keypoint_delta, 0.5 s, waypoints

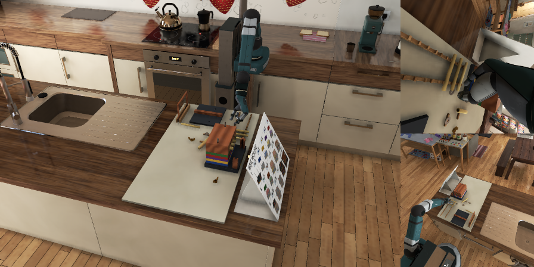R 162 1133 1659, -59 79 -18, 54 22 -81, 10, tips 15 29 124, 15 64 126, 7 43 74. Base. Camera 1227, -1 59 81, 100 2 0

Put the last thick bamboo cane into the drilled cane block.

R500500500497499503502501496t500500500i500500500m500500500 B359493557
